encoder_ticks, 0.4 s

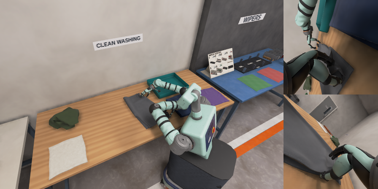R joints 67 54 -30 71 126 -65 -39, 692 -203 41, 25 34 -91, 38 83 41, 52, tips 13 7 105, 17 72 105, 3 72 105. L joints 122 3 -83 105 114 -137 142, 373 -129 43, 20 43 -88, -91 42 0, 52, tips 13 -7 105, 18 -72 106, 3 -71 105. Torso joints 117. Base. Camera 33 744 1064, 45 -61 -65, -81 -58 -2
2812,2660,1703,2853,3480,1309,1609,52,13,7,105,17,72,105,3,72,105,3437,2086,1100,3239,3346,491,3667,52,13,-7,105,18,-72,106,3,-71,105,117,0,0,2048

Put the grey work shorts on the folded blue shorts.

2806,2718,1702,2895,3493,1279,1660,56,13,6,105,17,72,105,3,74,105,3450,2117,1146,3256,3351,510,3654,56,13,-5,105,18,-72,105,3,-73,105,117,0,0,2048
